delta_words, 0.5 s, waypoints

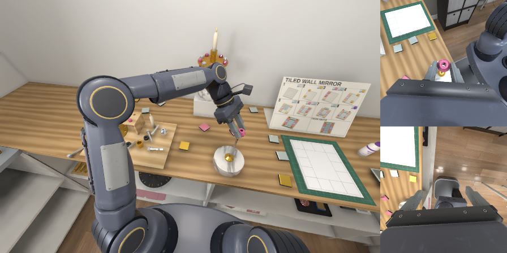R 499 312 -1, 0 100 0, 7 0 -100, 110. L 185 401 325, 51 77 -40, -61 0 -79, 32. Base. Head 8 49. Camera 1504, 0 75 66, 100 0 0

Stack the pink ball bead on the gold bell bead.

R right 0 tipaway 0 L left 2 down 94 close 4 B500500500
